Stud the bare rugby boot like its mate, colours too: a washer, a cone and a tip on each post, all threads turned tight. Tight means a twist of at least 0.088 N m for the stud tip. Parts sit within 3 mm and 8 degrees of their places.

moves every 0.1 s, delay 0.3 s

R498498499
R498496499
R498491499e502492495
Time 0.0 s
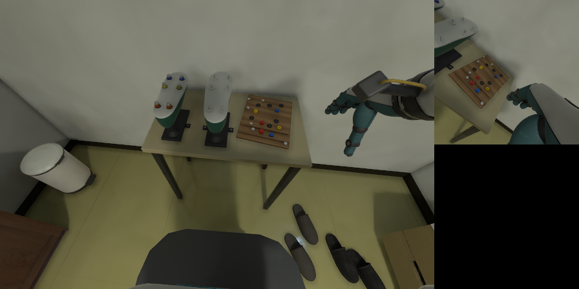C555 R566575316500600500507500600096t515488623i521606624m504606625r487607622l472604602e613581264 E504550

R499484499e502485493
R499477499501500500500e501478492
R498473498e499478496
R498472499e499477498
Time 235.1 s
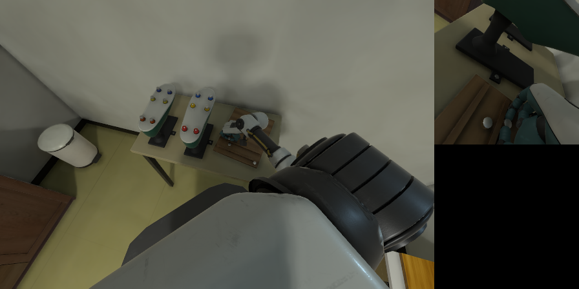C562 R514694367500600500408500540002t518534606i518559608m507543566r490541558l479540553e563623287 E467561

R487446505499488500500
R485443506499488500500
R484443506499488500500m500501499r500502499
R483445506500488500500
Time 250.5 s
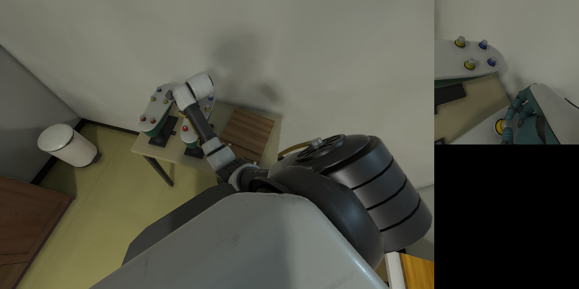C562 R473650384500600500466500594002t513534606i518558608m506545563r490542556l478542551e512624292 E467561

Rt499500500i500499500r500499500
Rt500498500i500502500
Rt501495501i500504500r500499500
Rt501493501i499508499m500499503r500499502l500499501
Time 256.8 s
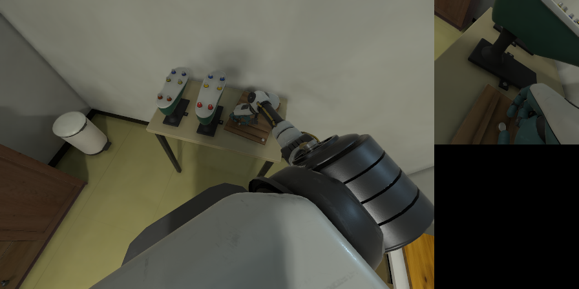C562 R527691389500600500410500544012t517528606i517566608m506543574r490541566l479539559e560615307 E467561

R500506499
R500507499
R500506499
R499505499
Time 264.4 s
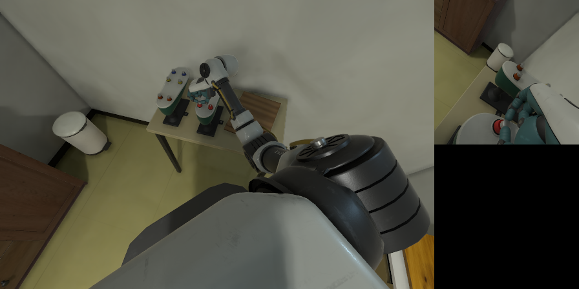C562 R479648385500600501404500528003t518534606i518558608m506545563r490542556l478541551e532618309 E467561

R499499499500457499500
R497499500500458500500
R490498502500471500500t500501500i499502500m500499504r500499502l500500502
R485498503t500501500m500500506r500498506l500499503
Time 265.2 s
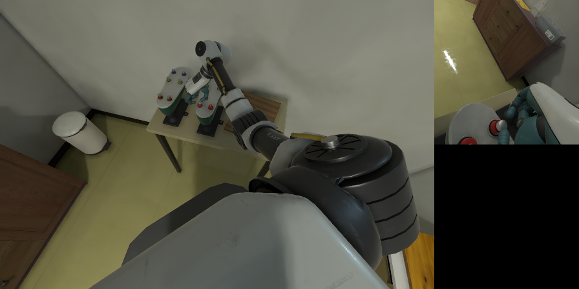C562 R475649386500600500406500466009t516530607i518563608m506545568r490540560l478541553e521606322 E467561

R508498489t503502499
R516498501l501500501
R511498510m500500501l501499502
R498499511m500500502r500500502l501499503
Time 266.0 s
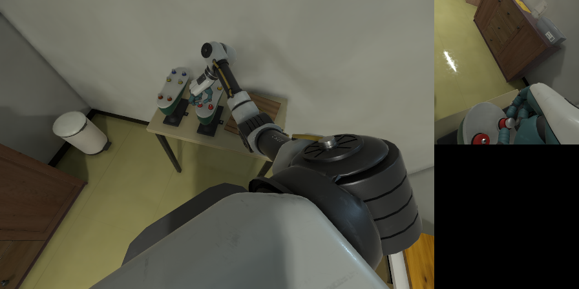C562 R480649386500600500406500466008t518531606i517565609m506543572r490540565l479539558e526607323 E467561

R487499488
R502498486
R507499483r500500501l500500501
R504499480t505500500
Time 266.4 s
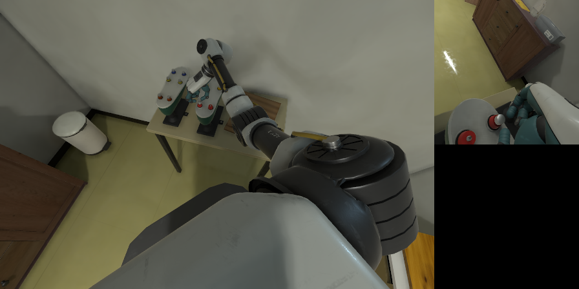C562 R476649387500600500406500466008t517531606i518564608m506543573r490540565l479539559e521606323 E467561

R509499487t505501499
R516498500t503502498
R511498509t501501499
R497498512t499500500m500500501
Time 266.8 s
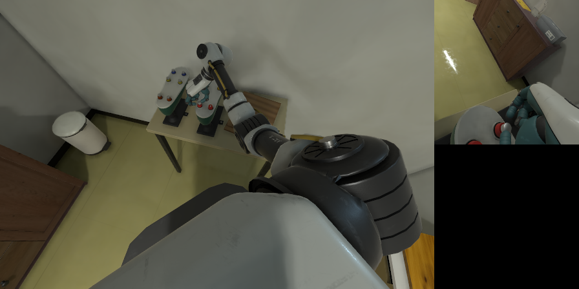C562 R478649382500600500406500466010t517529607i518564608m506543573r490540566l479539560e526611318 E467561

R494498513
R498498514
R491499506
R481499495i500498500
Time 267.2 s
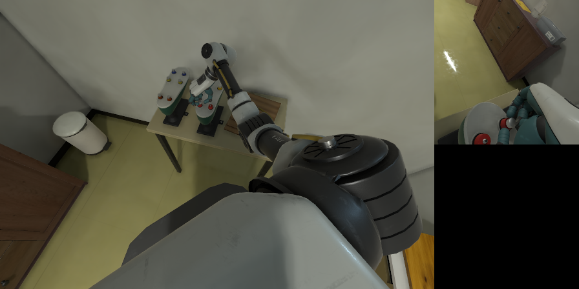C562 R480649386500600500406500466008t518530606i518565608m506543574r490540566l479539560e525607323 E467561

R487499488i500499500
R501499486
R506499483
R503499480t504501500
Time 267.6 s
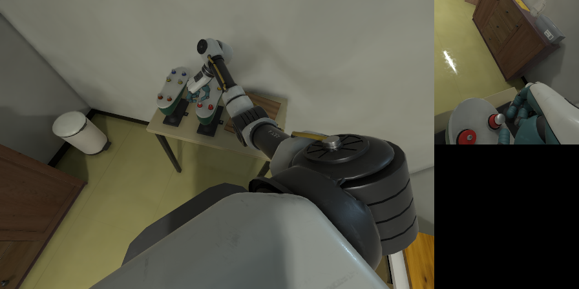C562 R476649387500600500406500466008t517530606i518564608m506543574r490540566l479539560e521606323 E467561

R508498488t504501499
R516498500t502502499
R511498509
R498498511t499500500
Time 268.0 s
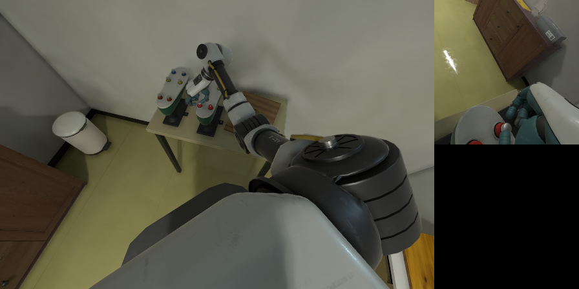C562 R478649382500600500406500466009t517529607i518563608m506543574r490540566l479539560e526611319 E467561

R494498513t499500500
R498498515
R491499506
R481500495
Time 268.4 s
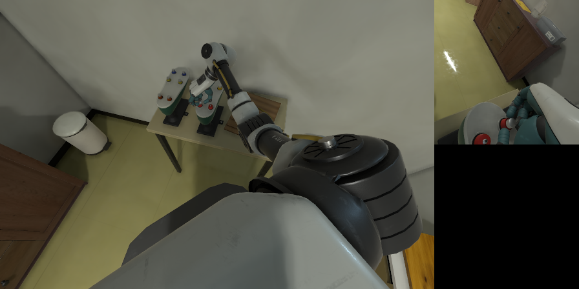C562 R480649386500600500406500466008t518530606i518564608m506543574r490540566l479539560e526607323 E467561

R487500487
R502498486
R506498483
R503499480
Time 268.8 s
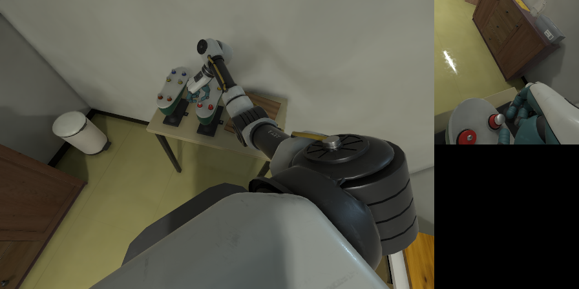C562 R476649387500600500406500466008t517530606i518564608m506543574r490540566l479539560e521606322 E467561

R508498488t504501499
R516498500t502502498
R511498510t501501499
R498498512t499500500
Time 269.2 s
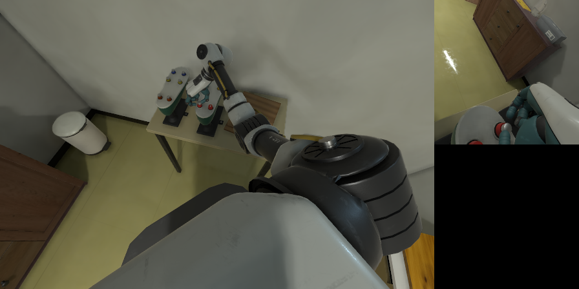C562 R478649382500600500406500466009t517529607i518564608m506543574r490540566l479539560e526611318 E467561

R494498513
R500498513
R499499502
R495499490
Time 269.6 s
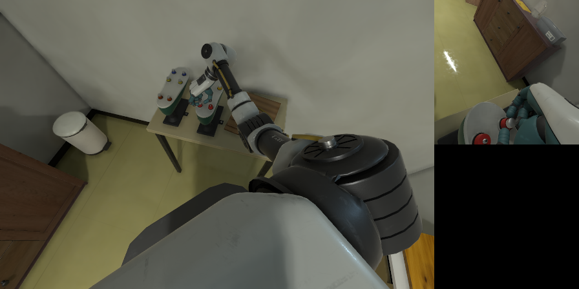C562 R480649386500600500406500466008t518530606i518564608m506543574r490540566l479539560e525607323 E467561

R493499487
R496498492
hold
hold
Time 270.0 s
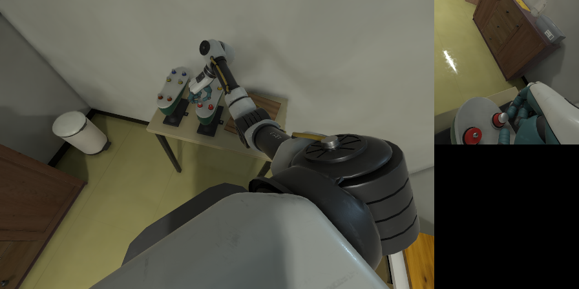C562 R479649385500600500406500466008t517530606i518564608m506543574r490540566l479539560e525608322 E467561

hold
R492499502
R486499504
R492498500
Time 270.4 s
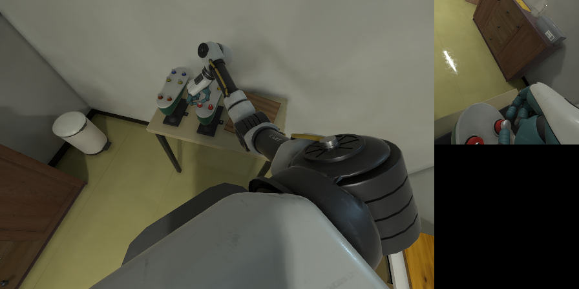C562 R479649385500600500406500466008t517530606i518564608m506543574r490540566l479539560e525608322 E467561

R503499492
R505499484t501502499
R502499480t503502499
R507498488t503502499
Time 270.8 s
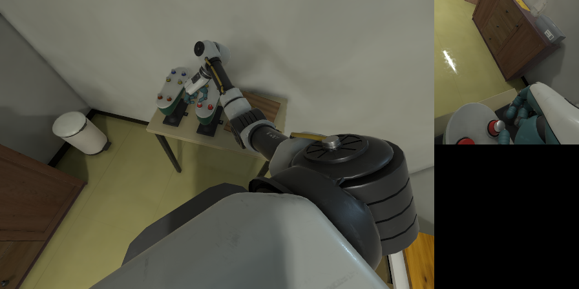C562 R476649386500600500406500466009t515529607i518564608m506543574r490540566l479539560e523607322 E467561

R515497500
R511497510
R499498512t499500500
R495499513
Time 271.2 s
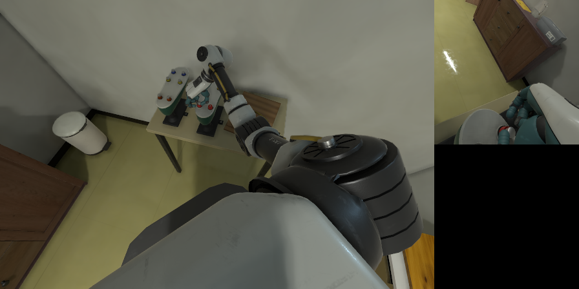C562 R480649383500600500406500466008t518531606i518564608m506543574r490540566l479539560e527610320 E467561

R498499513
R491499506
R482499496
R488498488
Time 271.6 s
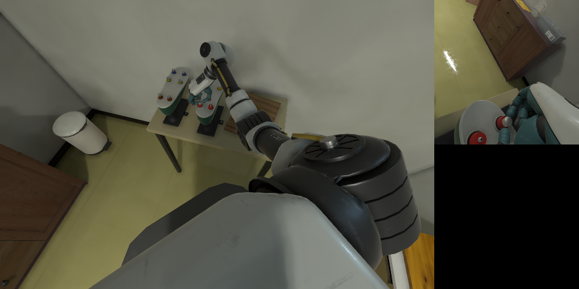C562 R480649388500600500406500466008t517531606i517564608m506543574r490540566l479539560e525606324 E467561

R501498486
R506499483
R502499481t504500500
R501499490t506500500
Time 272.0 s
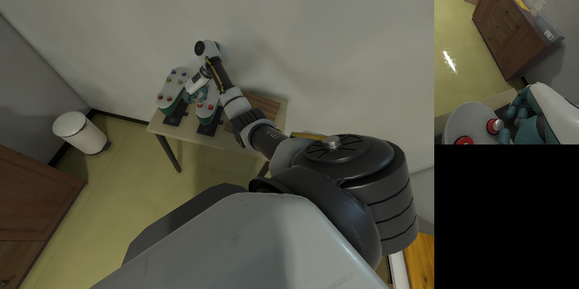C562 R477649386500600501406500466008t514530607i518564608m506543574r490540566l479539560e523607322 E467561

R502498502499499500500t507501499
R502498508500496500500t504502498
R501498505500493500500t501502499
R500499501500494500500t498501500
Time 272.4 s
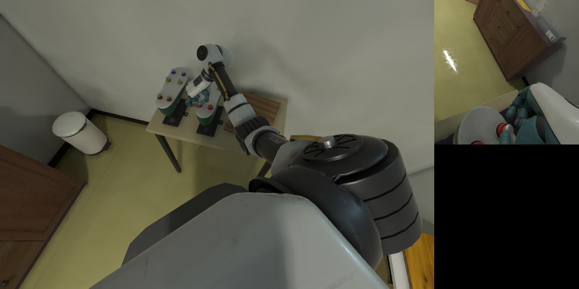C562 R478649383500600500406500466009t519529607i518564608m506543574r490540566l479539560e524609321 E467561

R500498499
Rt497500500
hold
Rt499500500
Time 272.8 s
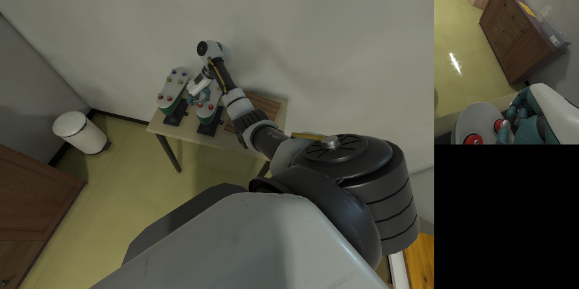C562 R479649385500600500408500460008t519530606i518564608m506543574r490540566l479539560e523606323 E467561

hold
Rt501505500i501495500
hold
R500498499t500499500i500495500
Ri500495500
